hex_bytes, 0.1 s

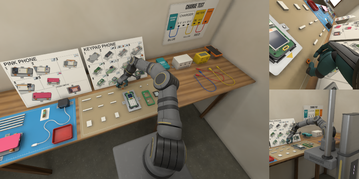R -89 676 561, 0 100 0, -94 0 -35, 10, tips 14 24 90, 15 55 91, 5 36 62. Base. Camera 692, 0 78 62, 100 0 0

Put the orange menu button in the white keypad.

80080183880A7E47DEE13800800800800800800800800800800800800
